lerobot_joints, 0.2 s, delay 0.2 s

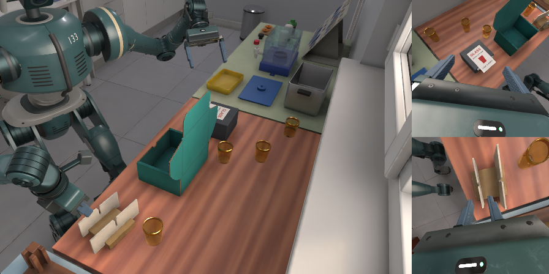R joints 70 38 -55 82 -91 100 -60, 523 -187 107, -7 34 -94, 98 18 0, 32. L joints -15 58 61 124 -86 95 -19, 351 426 225, 66 -32 -67, -52 -85 -10, 110. Torso joints 268. Base. Camera 1046 -348 733, -51 58 -63, 72 69 5
{"right_j1.pos": 70.5, "right_j2.pos": 38.0, "right_j3.pos": -54.7, "right_j4.pos": 81.5, "right_j5.pos": -90.9, "right_j6.pos": 100.2, "right_j7.pos": -60.2, "right_grip.pos": 29, "left_j1.pos": -15.1, "left_j2.pos": 57.6, "left_j3.pos": 60.9, "left_j4.pos": 124.1, "left_j5.pos": -85.7, "left_j6.pos": 94.5, "left_j7.pos": -19.4, "left_grip.pos": 100, "t1.pos": 268.1, "forward.pos": 0.0, "left.pos": 0.0, "turn_left.pos": 0.0}

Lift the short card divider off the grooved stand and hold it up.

{"right_j1.pos": 69.9, "right_j2.pos": 38.1, "right_j3.pos": -55.0, "right_j4.pos": 82.2, "right_j5.pos": -91.6, "right_j6.pos": 99.5, "right_j7.pos": -59.7, "right_grip.pos": 29, "left_j1.pos": -15.0, "left_j2.pos": 57.6, "left_j3.pos": 60.9, "left_j4.pos": 124.1, "left_j5.pos": -85.7, "left_j6.pos": 94.5, "left_j7.pos": -19.4, "left_grip.pos": 100, "t1.pos": 268.0, "forward.pos": 0.0, "left.pos": -0.2, "turn_left.pos": 0.0}
